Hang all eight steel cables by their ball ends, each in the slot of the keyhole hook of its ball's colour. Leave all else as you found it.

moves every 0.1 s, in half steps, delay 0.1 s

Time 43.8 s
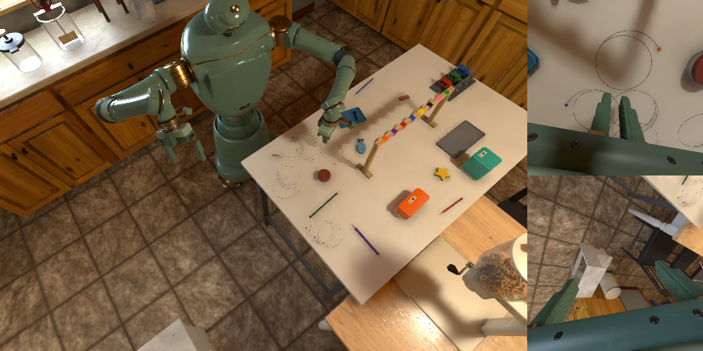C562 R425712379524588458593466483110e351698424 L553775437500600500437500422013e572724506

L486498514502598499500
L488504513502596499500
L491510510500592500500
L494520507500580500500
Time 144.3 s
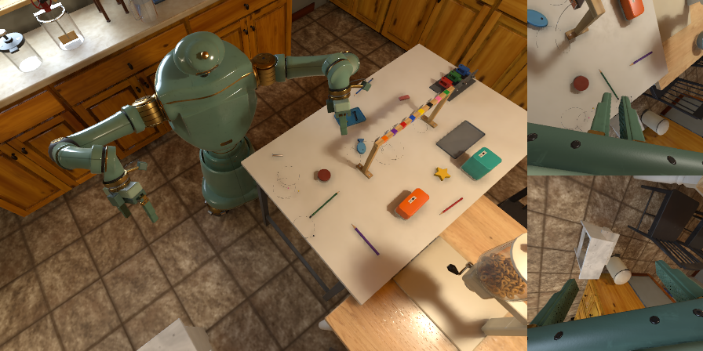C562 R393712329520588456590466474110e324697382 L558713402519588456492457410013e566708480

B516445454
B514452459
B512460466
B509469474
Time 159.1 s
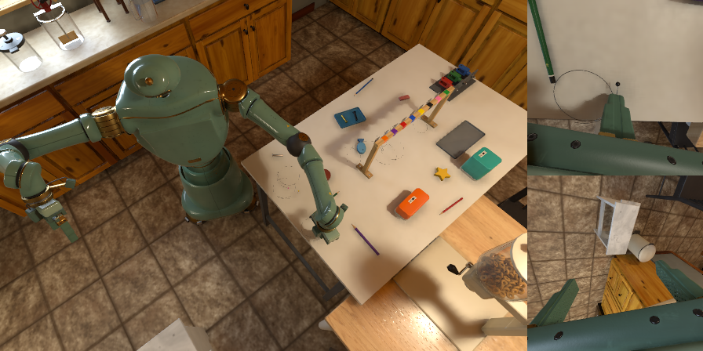C562 R336712317511588453584466457110e279697382 L541783334501600498544498410000e520730404

L501404528491514493500
L501394528490516491500
L501388528489518489500
L500384526488520487500
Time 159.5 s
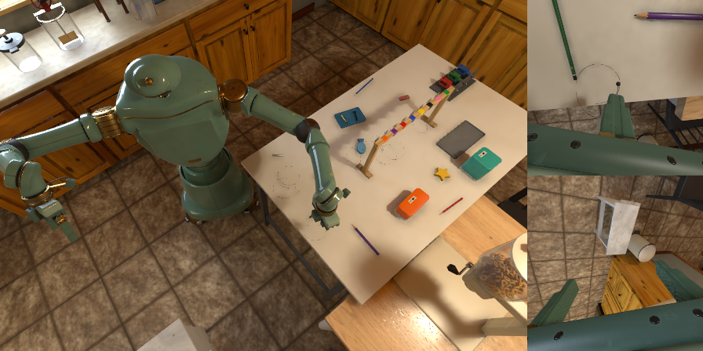C562 R336712317511588453584466457110e279697382 L541762338507599490535488407000e528722414

L497380525488522486500
L495378526487524484500
L486386529487528484500
L475398534489532483500
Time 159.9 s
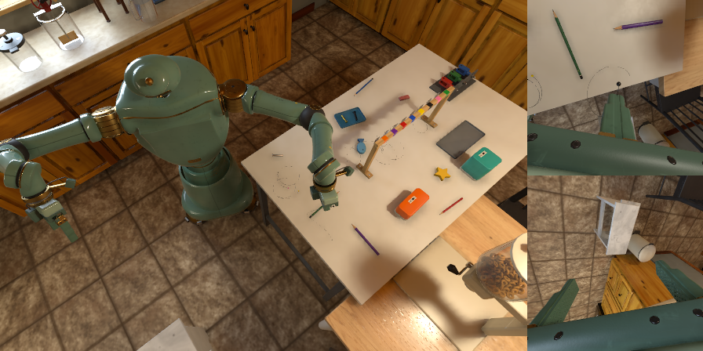C562 R336712317511588453584466457110e279697382 L541736344515596478518476405000e532713421

L460418540492534486500
L447438544495538487500
L434458549495542489500
L423476553498544490500
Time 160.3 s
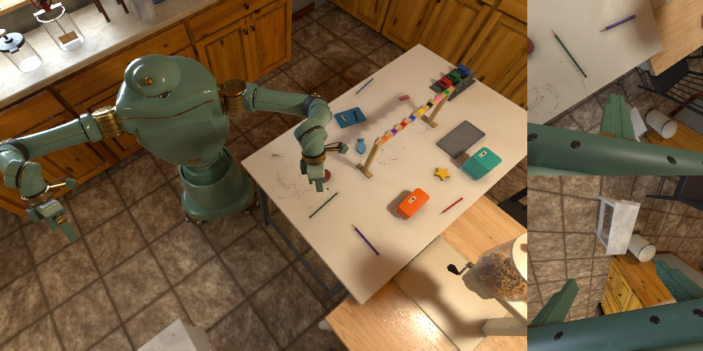C562 R336712317511588453584466457110e279697382 L532718352519592467489468406000e534708429

L418490553501544493500
L421496550500540494500
L431498542500534496500
L445500534500528496500
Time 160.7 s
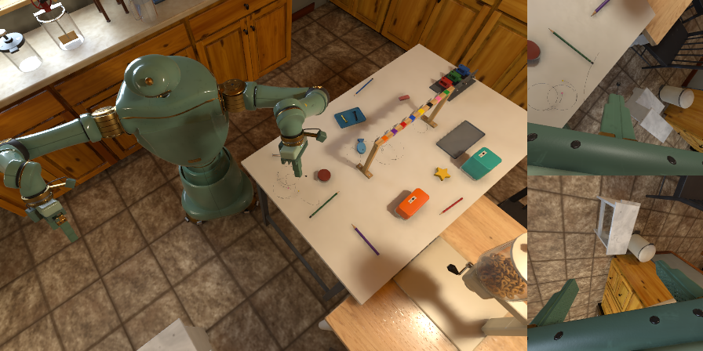C562 R336712317511588453584466457110e279697382 L515715363514590459458468415000e536707437

L462500524501520497500
L478500515500512500500
L490498506500506500500
L496498502
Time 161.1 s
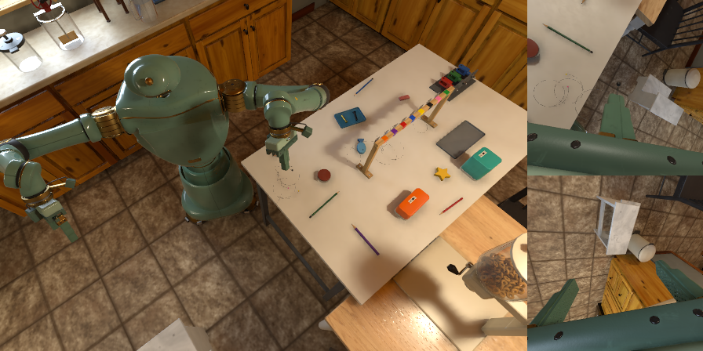C562 R336712317511588453584466457110e279697382 L506715369510590457444469423000e537707439

hold
hold
hold
hold
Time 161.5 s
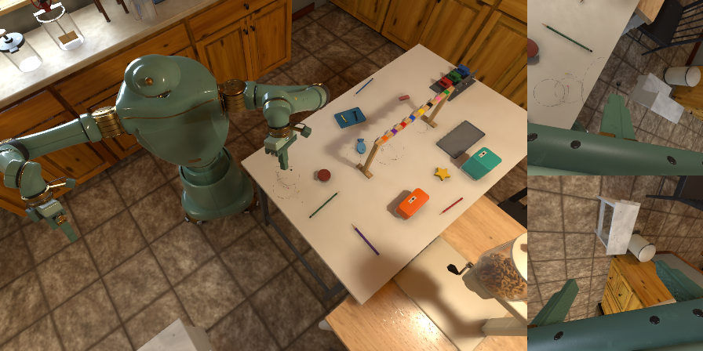C562 R336712317511588453584466457110e279697382 L506714369510590457444470423000e536707439

hold
hold
hold
hold
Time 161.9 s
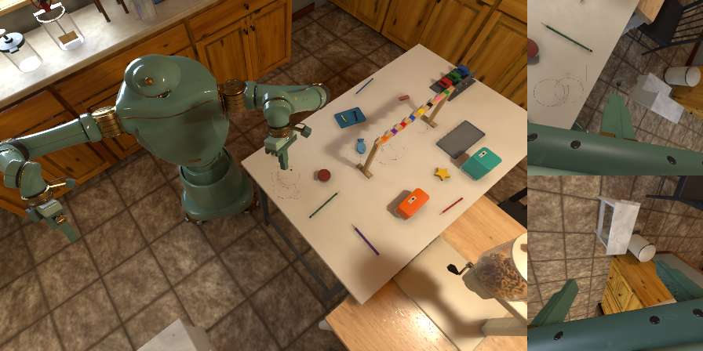C562 R336712317511588453584466457110e279697382 L506714369510590457444470423000e536707439

hold
hold
B499503503
B496510510
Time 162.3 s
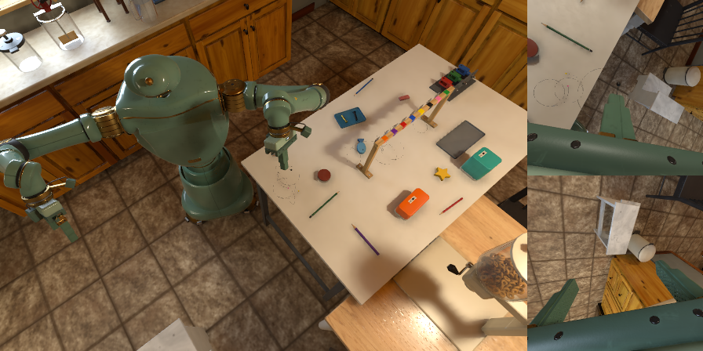C562 R336712317511588453584466457110e279697382 L506714369510590457444470423000e536707439

B493518517
B490526525
B487532532
B484537537
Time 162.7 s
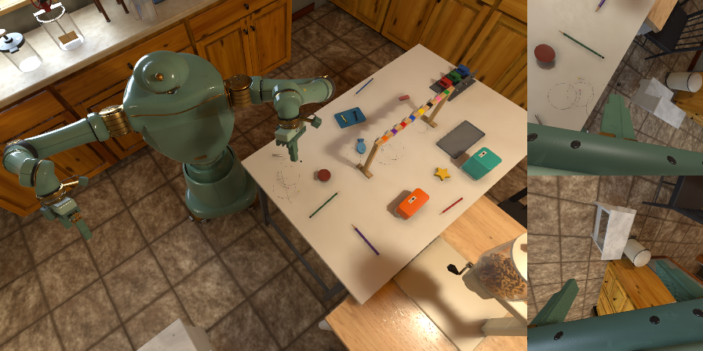C562 R350712319513588453586466461110e290697381 L517714379512590458448470420000e544707451

B483542541
B482545544
B480546545
L499500503 B480546545
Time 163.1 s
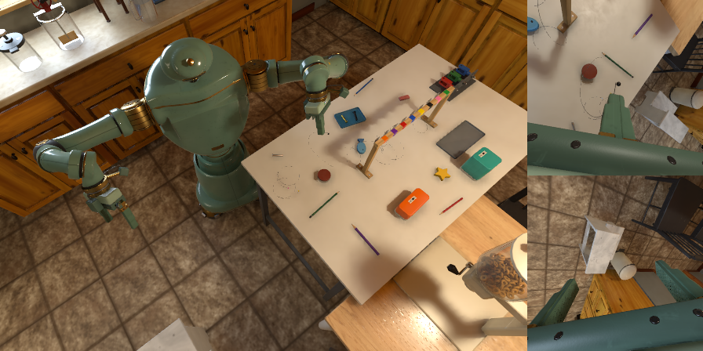C562 R384712326519588455590466472110e316697380 L542714406517590460458470414000e560707481

B482545544
B483542541
B485537536
B487531530
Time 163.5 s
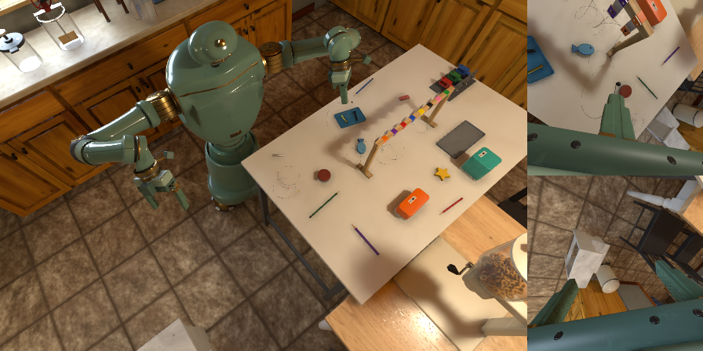C562 R416712337524587458593466483110e345697383 L563715436521590462469469410000e573707516

B490525524
B493517517
B497508508
hold
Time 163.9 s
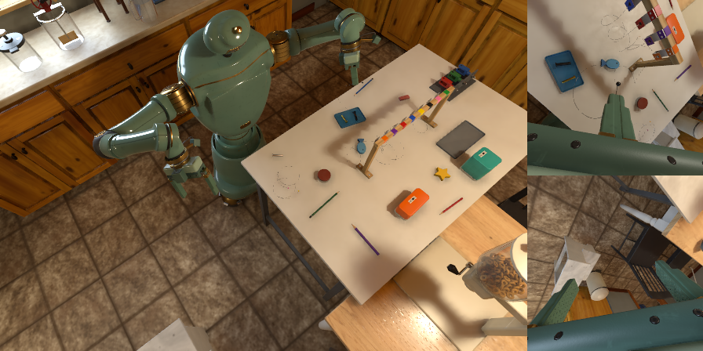C562 R438712348527587460594467491110e361697386 L576715459525590464476469408000e578707536

hold
hold
hold
hold
